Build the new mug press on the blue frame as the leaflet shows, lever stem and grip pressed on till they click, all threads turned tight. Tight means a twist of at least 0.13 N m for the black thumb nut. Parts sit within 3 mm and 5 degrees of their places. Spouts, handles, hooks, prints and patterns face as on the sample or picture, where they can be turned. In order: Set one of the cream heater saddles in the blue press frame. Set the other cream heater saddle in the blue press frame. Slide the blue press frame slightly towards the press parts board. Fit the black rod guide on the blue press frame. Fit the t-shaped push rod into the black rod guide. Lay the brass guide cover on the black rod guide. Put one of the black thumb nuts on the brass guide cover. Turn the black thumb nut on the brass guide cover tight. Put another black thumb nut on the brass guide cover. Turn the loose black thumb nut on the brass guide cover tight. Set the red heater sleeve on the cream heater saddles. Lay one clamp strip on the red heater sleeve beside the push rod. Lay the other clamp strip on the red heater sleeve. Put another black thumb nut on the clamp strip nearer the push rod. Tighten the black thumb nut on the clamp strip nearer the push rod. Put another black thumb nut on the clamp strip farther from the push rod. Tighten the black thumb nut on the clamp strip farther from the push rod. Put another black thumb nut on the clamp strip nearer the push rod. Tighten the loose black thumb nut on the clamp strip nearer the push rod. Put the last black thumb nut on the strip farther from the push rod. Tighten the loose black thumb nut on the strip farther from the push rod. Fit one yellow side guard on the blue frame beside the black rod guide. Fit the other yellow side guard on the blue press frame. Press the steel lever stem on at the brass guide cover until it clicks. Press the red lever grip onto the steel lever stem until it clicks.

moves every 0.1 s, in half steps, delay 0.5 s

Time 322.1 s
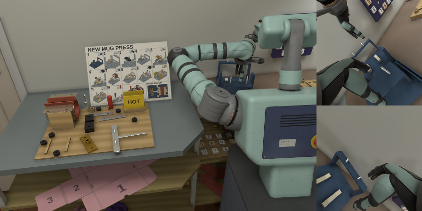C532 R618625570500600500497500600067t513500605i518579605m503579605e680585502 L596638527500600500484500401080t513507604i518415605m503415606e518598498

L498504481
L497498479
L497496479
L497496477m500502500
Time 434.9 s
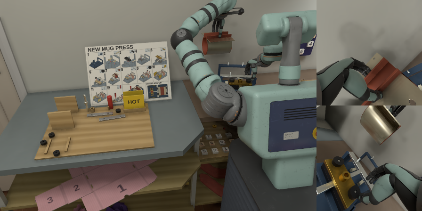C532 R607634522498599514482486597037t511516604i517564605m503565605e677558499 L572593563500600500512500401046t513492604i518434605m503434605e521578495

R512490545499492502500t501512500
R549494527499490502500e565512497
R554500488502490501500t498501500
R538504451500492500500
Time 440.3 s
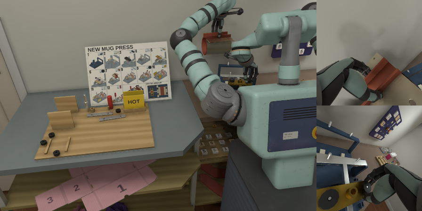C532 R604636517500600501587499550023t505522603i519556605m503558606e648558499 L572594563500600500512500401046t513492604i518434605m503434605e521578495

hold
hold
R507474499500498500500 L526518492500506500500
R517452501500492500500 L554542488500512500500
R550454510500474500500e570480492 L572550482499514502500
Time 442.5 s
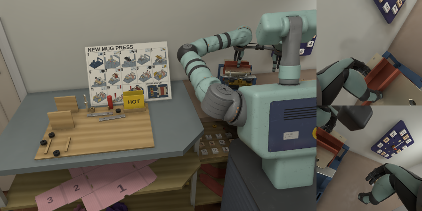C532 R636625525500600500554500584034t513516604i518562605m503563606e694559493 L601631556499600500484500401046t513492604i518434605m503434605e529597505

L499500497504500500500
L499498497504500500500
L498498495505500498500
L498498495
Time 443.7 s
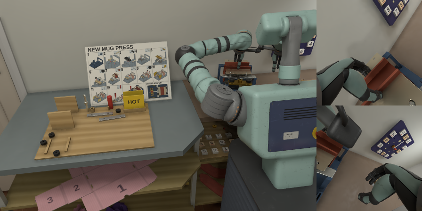C532 R636625525500600500554500584034t513516604i518562605m503563606e694559493 L601633556501600508485508401046t513492604i518434605m503434605e526599504

hold
Lt502482498i499511498m501507498
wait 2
L499496497
L499496497500502500500
L501496498
L500498500
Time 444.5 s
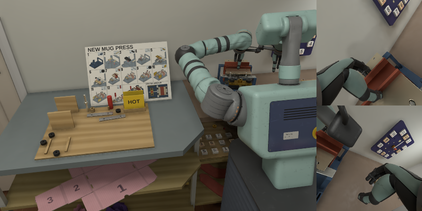C532 R636625525500600500554500584034t513516604i518562605m503563606e694559493 L601632556501600508485508401046t513492604i518434605m504434605e526598504

hold
L499498497497500501500
L500498500495500502500
L500500500493500501500
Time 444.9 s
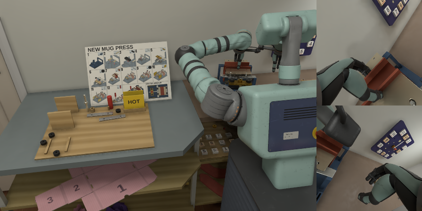C532 R636625525500600500554500584034t513516604i518562605m503563606e694559493 L601632556501600508484508402046t514492604i518434605m504434605e526599504

L501500498493500501500
L501500498494500499500
hold
L499496497
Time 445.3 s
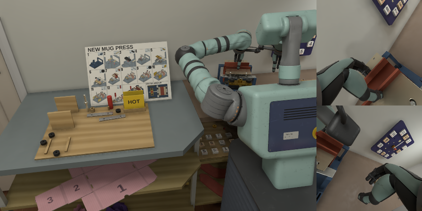C532 R636625525500600500554500584034t513516604i518562605m503563606e694559493 L601633556501600506484506401046t514492604i518434605m504434605e526599505

hold
hold
L499504497499500502500
L499510497
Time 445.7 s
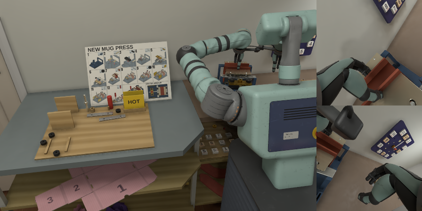C532 R636625525500600500554500584034t513516604i518562605m503563606e694559494 L601634556501600501484501401046t514492604i518434605m504434605e528599505

L499510497
L499508497t500482498
hold
hold
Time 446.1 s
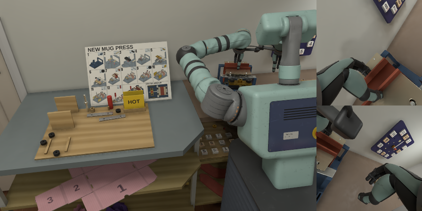C532 R636625525500600500554500584034t513516604i518562605m503563606e694559493 L601634556501600501484501401046t514492604i518434605m504434605e528599505

hold
L501496498t500491499i500505499m500503499
Lt501500500i500501500m500501500
L499496497t500501500i500499500m500499500
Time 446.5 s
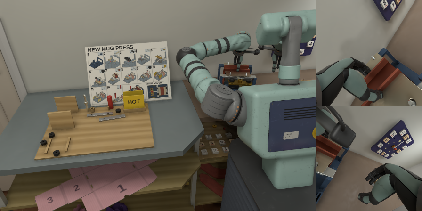C532 R636625525500600500554500584034t513516604i518562605m503563606e694559493 L601637556500600501484501401046t514492604i518434605m504434605e528601505

Lt500501500i500498500m500498500
Lt500501500i500498500m500497500
Lt500502500i500497500m500497500
Lt500505500i500493500m500493500
Lt499503500i500493500
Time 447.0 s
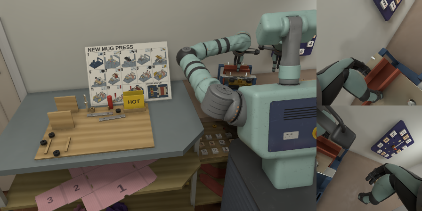C532 R636625525500600500554500584034t513516604i518562605m503563606e694559493 L601637556500600501484501401047t513493604i518434605m504434605e528601505

Lt499501500
hold
hold
Lt500499500
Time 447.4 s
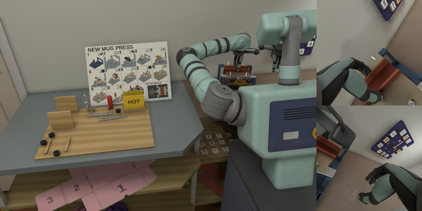C532 R636625525500600500554500584034t513516604i518562605m503563606e694559493 L601637556500600501484501401053t514496604i518431605m504430605e528601505

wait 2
Ri500501500m500499499
Rt500494501i499508501m500492496
Rt500484501i497517501m501481483
Rt500477500i496522499m502476467
Rt500479498i496519497m502482462
Rm501493475
Rt500494498
Rm500500496
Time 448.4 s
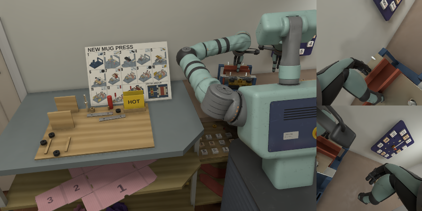C532 R636625525500600500554500584035t513515604i518564606m503561604e694559494 L601637556500600501484501401060t513497604i518425605m504425605e528601505

hold
Rt500507501i499493501 L499492497
Rt501511498i500486494 L496470498
R494496499500498500500t500515492i500483489 L483450503
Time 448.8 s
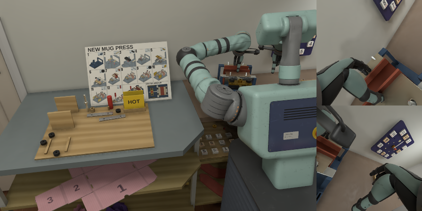C532 R636625525500600500554500584057t513492604i513587604m505537566e694559494 L601637556500600501484501401060t513497604i518425605m504425605e528601505

R473496510500490500500t500514487i500487487 L450450517498498499500
R450498519500482500500t500510489i501490492 L419462527
R431498525500476500500t500510493i500497497 L411472530
R426496527500474500500t500503497i500497499 L425478525
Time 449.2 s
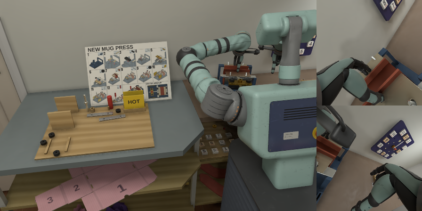C532 R636625525500600500554500584059t512491603i513587604m505537563e694559494 L601637556500600501484501401060t513497604i518425605m504425605e528600505

R434496525502474501500t500503499i500497500 L459486512
R448498518501478503500i500498499
R473496510501488503500t500506499i501494498m500500498 L503496497
Rt500501500i500498500m500499500
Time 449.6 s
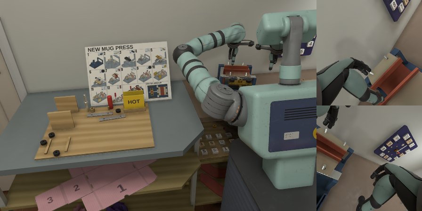C532 R631625528500600500548500588031t513509593i513568592m505537562e690559496 L591627560500600500485500401060t513497604i518425605m504425605e522597502

Rt501505499i501494499m500500499
Rt501499500i500502501m500500501
R499498497t500499500
hold
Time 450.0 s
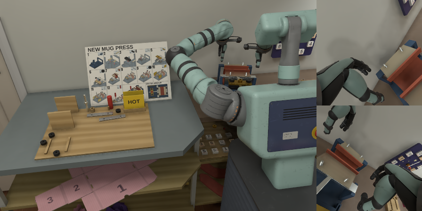C532 R616625534501600500531500595025t513513591i513564592m505537562e680560501 L581625564501600500485500401060t513497604i518425605m504425605e517597500

hold
R501496498
hold
hold
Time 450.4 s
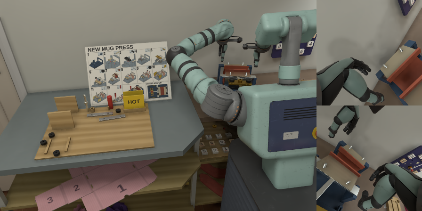C532 R615625534500600500530500595019t514517590i514561591m505536562e680560501 L581625564500600500485500401060t513497604i518425605m504425605e517597500

hold
B497503501
B490510503
B481519506
B473528509
L492492490 B466535511
B461540512
